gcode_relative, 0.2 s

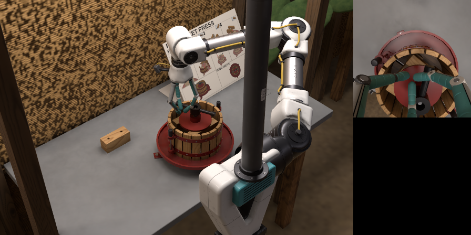R 495 -175 216, -1 0 -100, 15 -99 0, 9, tips 0 -12 200, 7 5 198, -10 6 200. Base. Camera -600 706 1422, 59 -46 -66, -63 -78 -1

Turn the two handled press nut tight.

G91 G1 X1.8 Y-42.0 Z-1.2 A0.0 B0.0 C0.0 S11.0
